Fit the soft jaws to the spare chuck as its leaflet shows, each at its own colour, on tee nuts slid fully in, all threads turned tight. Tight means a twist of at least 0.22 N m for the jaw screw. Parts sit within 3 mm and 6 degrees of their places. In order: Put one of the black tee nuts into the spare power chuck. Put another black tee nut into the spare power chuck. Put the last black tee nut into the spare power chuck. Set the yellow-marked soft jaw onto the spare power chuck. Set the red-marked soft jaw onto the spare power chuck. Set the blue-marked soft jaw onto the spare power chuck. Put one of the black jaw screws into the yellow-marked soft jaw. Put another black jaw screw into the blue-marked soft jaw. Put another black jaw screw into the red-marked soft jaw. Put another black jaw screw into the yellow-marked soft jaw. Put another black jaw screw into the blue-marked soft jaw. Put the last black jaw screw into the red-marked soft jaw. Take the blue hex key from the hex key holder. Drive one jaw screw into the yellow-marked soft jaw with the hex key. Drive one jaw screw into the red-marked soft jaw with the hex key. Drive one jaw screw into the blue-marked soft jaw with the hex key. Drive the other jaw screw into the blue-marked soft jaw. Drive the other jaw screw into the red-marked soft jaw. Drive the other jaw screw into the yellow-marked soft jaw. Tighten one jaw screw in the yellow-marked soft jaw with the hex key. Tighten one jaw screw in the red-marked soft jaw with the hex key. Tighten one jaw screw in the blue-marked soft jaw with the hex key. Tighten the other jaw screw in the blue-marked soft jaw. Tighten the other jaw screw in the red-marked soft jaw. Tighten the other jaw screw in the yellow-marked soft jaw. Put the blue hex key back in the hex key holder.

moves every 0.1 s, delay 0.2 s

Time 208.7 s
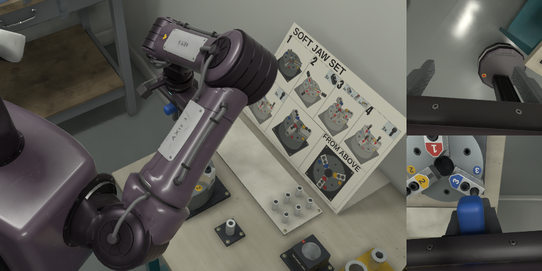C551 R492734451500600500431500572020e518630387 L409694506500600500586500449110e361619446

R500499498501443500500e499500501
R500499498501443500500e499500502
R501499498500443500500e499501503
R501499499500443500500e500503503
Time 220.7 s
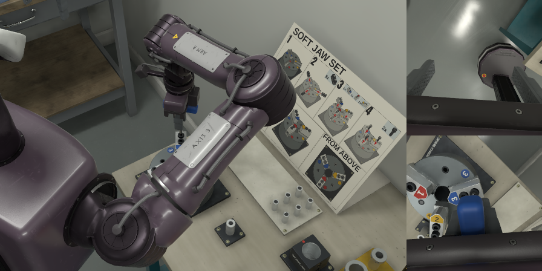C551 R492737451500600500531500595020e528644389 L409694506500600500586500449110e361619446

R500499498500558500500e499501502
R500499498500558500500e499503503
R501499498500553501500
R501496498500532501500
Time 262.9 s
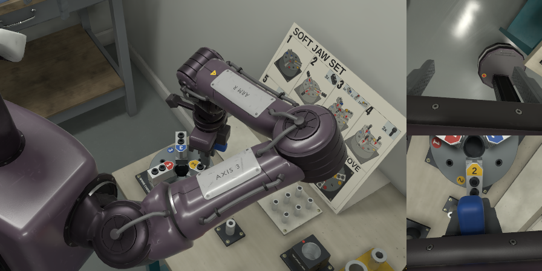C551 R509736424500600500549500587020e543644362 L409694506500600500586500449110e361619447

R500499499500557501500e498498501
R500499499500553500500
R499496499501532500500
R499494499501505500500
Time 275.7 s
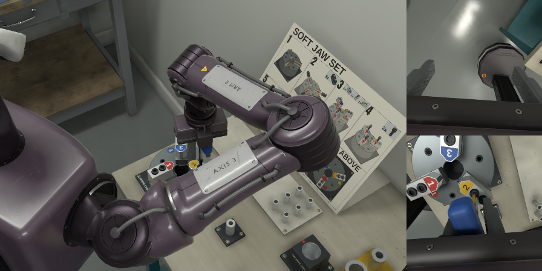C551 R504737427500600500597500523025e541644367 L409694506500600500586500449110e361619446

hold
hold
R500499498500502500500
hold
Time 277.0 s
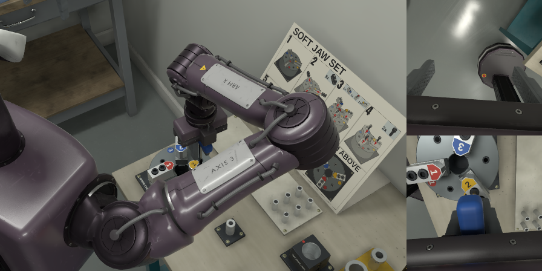C551 R504735427500600500587500550020e540642366 L409694506500600500586500449110e361619446

R497496498500447500500e494490501
R495497498501446500500e493491502
R492499498501447500500e492491504
R489499498500447500500
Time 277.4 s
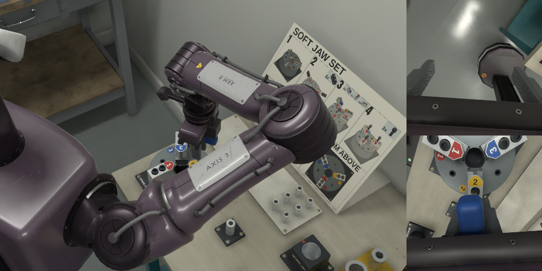C551 R503733426500600500531500595020e538637366 L409694506500600500586500449110e361619446

R486499498500447500500
R485499498500446500500e489491508
R484499498500446500500e487489508
R483499498501447500500e488490507
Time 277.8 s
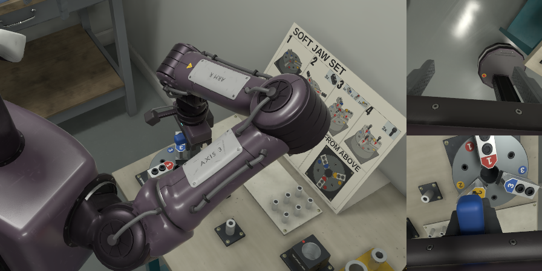C551 R499733426500600500452500587020e535633367 L409694506500600500586500449110e361619446

R483499497500447500500e488490508
R484499498500447500500e487490508
R484499498500447501500e486491507
R485500498500446501500e486491506
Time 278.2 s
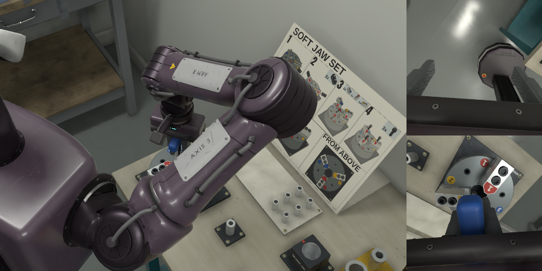C551 R491733426501600500403501523020e529628370 L409694506500600500586500449110e361619446

R486499498500446500500
R489499498500447500500
R492499499500447501500
R495499499500447501500e486490502
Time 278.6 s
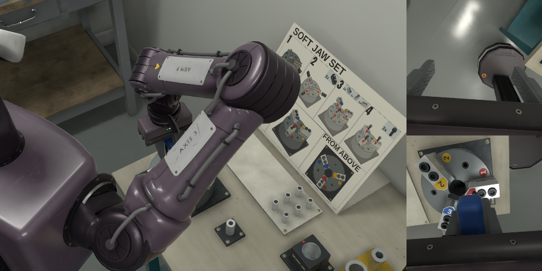C551 R485733425500600500417500444020e523623373 L409694506500600500586500449110e361619446

R497499500501447500500
R498500499501447500500e496499503
R500501499500446500500
R501501499500446500500
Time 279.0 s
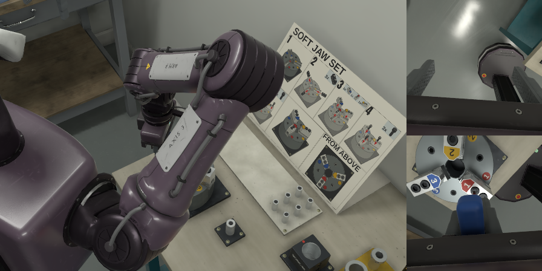C551 R482733426500600500485500401020e517619373 L409694506500600500586500449110e361619447

R500500499500451500500
R500500498500470500500
R500499498500490500500
hold
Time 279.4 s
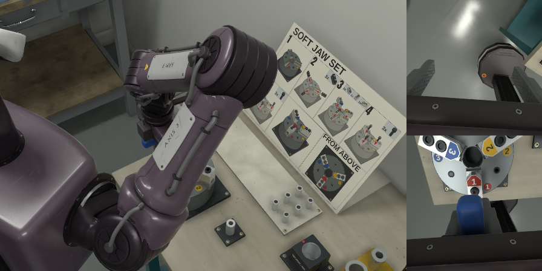C551 R482734426500600500560500420020e514617374 L409694506500600500586500449110e361619447

hold
R501500499500500500500
hold
hold
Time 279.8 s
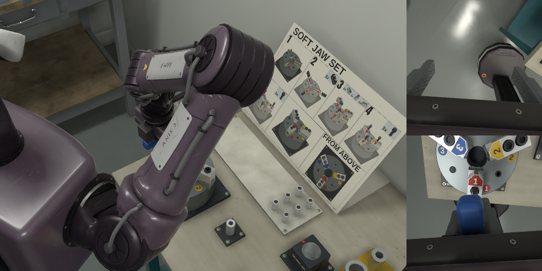C551 R482734426500600500567500426020e514617373 L409694506500600500586500449110e361619447

hold
hold
R500499498
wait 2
R500501498
R500503498
R500505498
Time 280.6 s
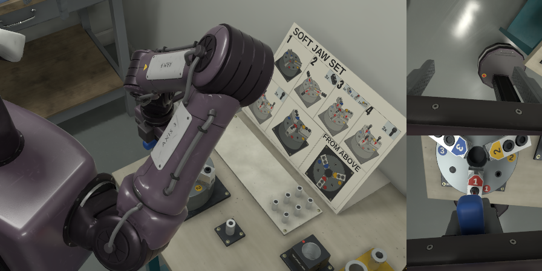C551 R482734426500600500567500426020e514617374 L409694506500600500586500449110e361619447

R500505498
R500503499
hold
hold
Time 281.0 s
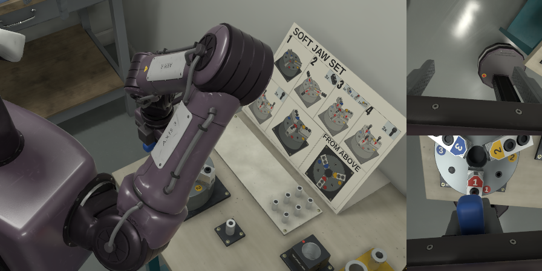C551 R482736426500600500567500426020e514618375 L409694506500600500586500449110e361619447

hold
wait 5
R501499498501522500500
R501499498501545500500
R501500498500552500500
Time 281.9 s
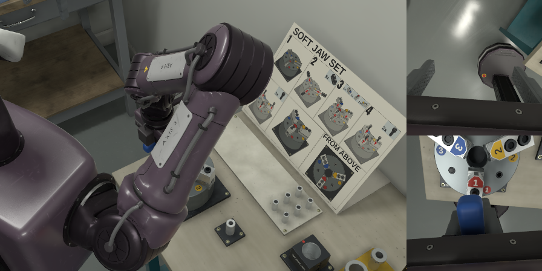C551 R481737426500600500567500426020e514618375 L409694506500600500586500449110e361619447

R500500499500553500500e510510504
R500499499500553500500
R500499498500553500500
R500500498500553500500e510510502
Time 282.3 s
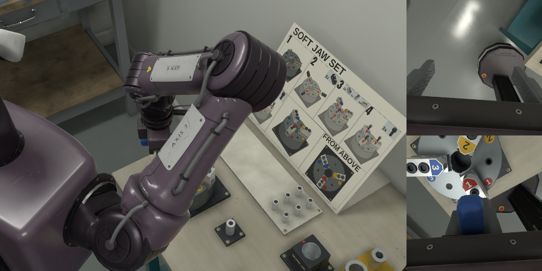C551 R482737426500600500499500400020e519622376 L409694506500600500586500449110e361619447

R500500498501553500500
R500499498501552500500
R500499499500552501500e508510503
R501500499500553501500
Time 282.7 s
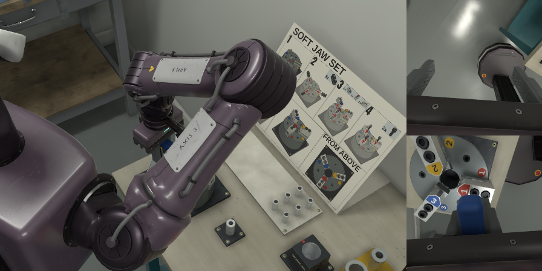C551 R482737426500600500426500432020e524627377 L409694506500600500586500449110e361619446

R500500499500553500500
R500499498500553500500e506510503
R500500499500553500500
R500500499500553500500
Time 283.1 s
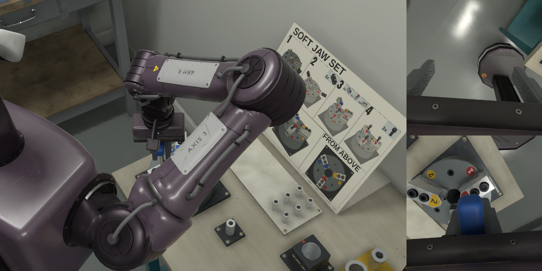C551 R482737426500600500400500507020e528631377 L409694506500600500586500449110e361619447

R500500498500553500500e505509502
R500500499501553500500
R500500499500553500500
R500500499500553500500e504509503
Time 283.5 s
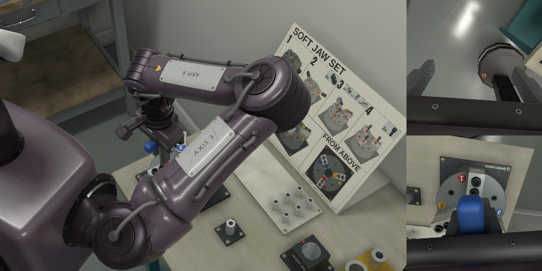C551 R482737426500600500437500578020e530635378 L409694506500600500586500449110e361619447

R500500499500553500500
R500500499500553500500
R500500499500551500500e503508503
R501500499500543500500
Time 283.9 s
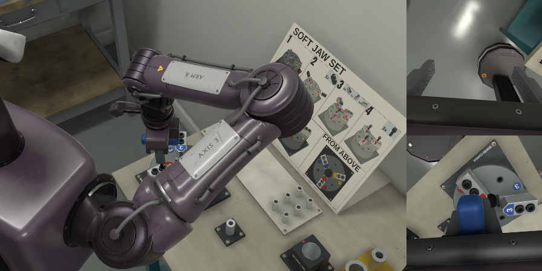C551 R482737426500600500513500599020e533640379 L409694506500600500586500449110e361619446

R501500498501534500500
R500500498501525500500
R500500498500519500500
R501500498500515500500
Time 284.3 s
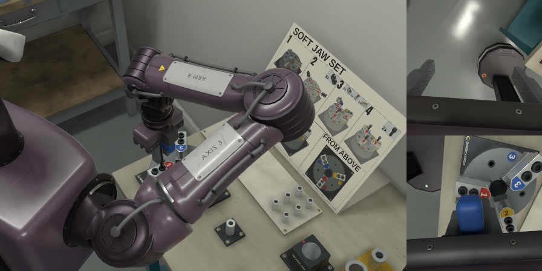C551 R482737426500600500570500571020e534643379 L409694506500600500586500449110e361619446

R500500498500513500500
R500500499500512500500e498497501
R500500499500512500500
R500500499501511500500e498495499
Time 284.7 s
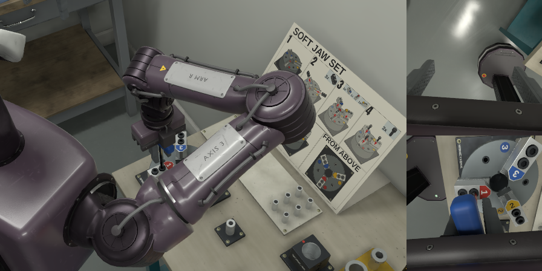C551 R482737426500600500583500555023e535644380 L409694506500600500586500449110e361619446

R501500498500510500500
R501500498500508500500e498497500
hold
hold
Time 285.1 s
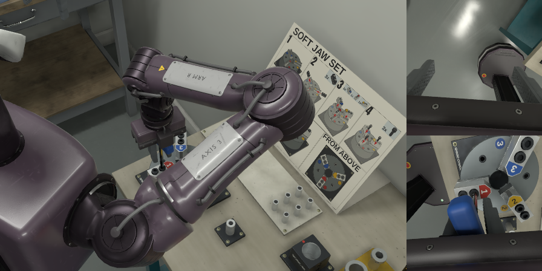C551 R482737426500600500590500544025e534642379 L409694506500600500586500449110e361619446

hold
hold
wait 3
R500500499500500500500
R500500499500485500500
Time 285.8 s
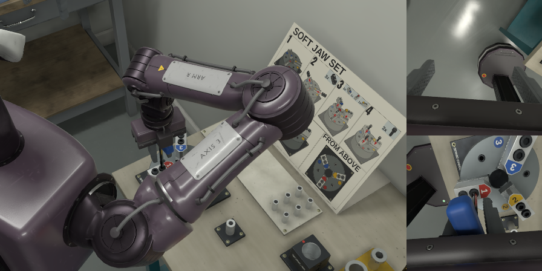C551 R482737426500600500591500542025e533641379 L409694506500600500586500449110e361619446

R500499498501472500500
R500496498501478500500
R500494499500488500500
R500493499500475500500e495491498
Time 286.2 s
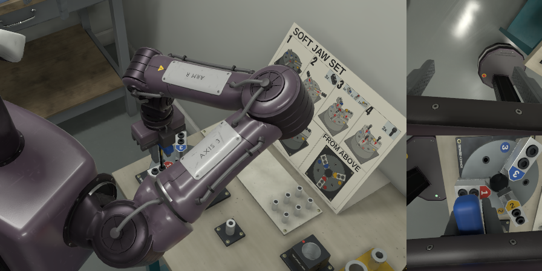C551 R482737426500600500579500562020e533640379 L409694506500600500586500449110e361619446

R500494499500457500500e494488497
R501495500500449500500e494489498
R502496501500447500500e494490499
R503497504500446500500e493491500
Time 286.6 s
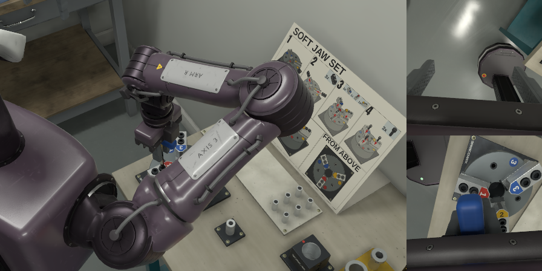C551 R482734426500600500546500589020e531637377 L409694506500600500586500449110e361619446

R505499507500446500500e492492501
R506499510501447500500e491492502
R507499513501447500500e490491504
R509499515500446500500e489492505
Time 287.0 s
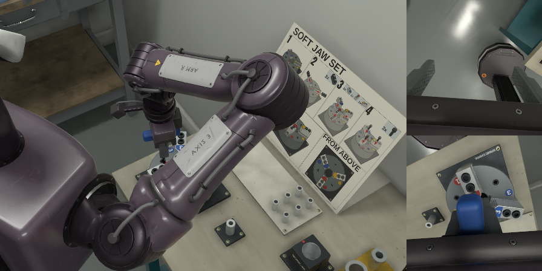C551 R483734428500600499466500594020e528632377 L409694506500600500586500449110e361619446

R510499516500446500500e488492506
R510499516501447500500e487492506
R509499516501447500500e486492507
R509499515500446500500e492499508
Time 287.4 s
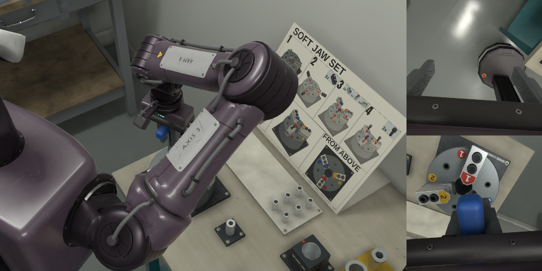C551 R487734435500600499408500539020e524628379 L409694506500600500586500449110e361619446

R508499513500446500500e496503508
R507499511500446500500e498505507
R506499508501446500500e501507506
R504499505501447500500e500504505
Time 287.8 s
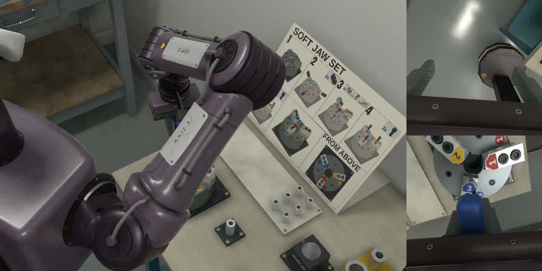C551 R490734443500600500409500459020e520627381 L409694506500600500586500449110e361619446

R502499502500447500500e498502505
R500500499500446500500e499503504
R500501499500446500500e498502503
R501501499500446500500
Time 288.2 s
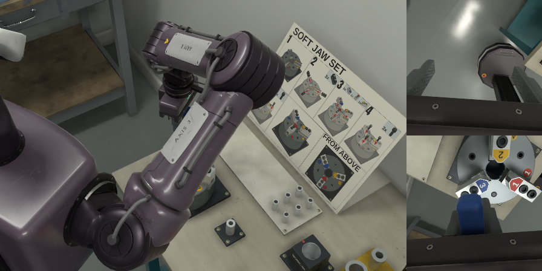C551 R492733446500600500469500405020e520628383 L409694506500600500586500449110e361619446

R501501498500450500500
R500500498500470500500
R500499498500490500500
hold
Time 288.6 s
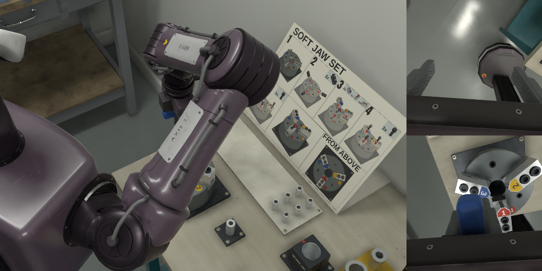C551 R492734446500600500547500412020e517626383 L409694506500600500586500449110e361619446

hold
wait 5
R500499498500499500500
hold
hold
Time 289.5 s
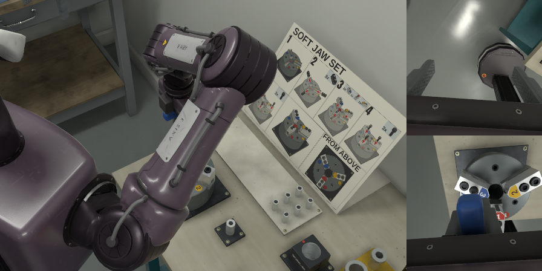C551 R492734446500600500555500416020e517626383 L409694506500600500586500449110e361619446

R500501499
R500502498
R500504498
R500505498
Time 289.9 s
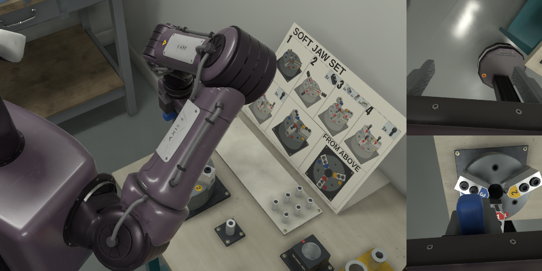C551 R492734446500600500555500417020e517626383 L409694506500600500586500449110e361619446

R500504498
R500501498
hold
hold
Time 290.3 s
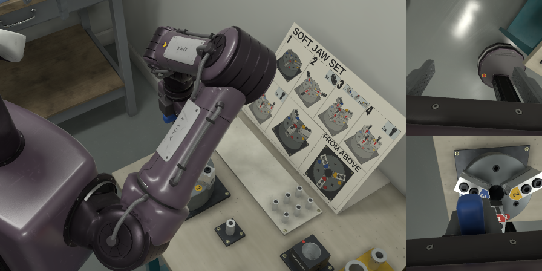C551 R492737446500600500555500417020e517627384 L409694506500600500586500449110e361619446

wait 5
R500499498500525500500
R500499498500549500500
R500500498500557500500
R501500499500558501500
